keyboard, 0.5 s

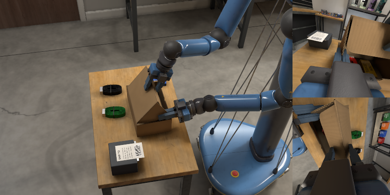R 9 1168 1099, -37 93 -7, -91 -38 -18, 47. L 45 1237 993, -97 13 -20, -20 -2 98, 6. Base. Camera 1351, -1 75 67, 100 1 0

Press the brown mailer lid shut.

R> x1 L> d9 w1 z14
